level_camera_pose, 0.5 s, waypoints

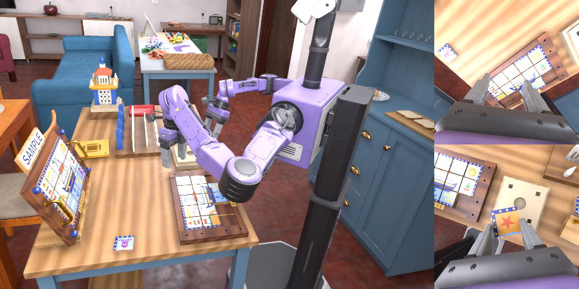R 6 603 1206, -30 91 -28, -67 0 74, 55. L -108 541 881, 0 100 0, 57 0 82, 67. Base. Camera 733, 3 48 88, 100 -6 0
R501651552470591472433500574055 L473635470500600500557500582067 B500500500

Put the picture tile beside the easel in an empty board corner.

R502650551469591473433500574045 L473635470500600500558500582067 B500500591
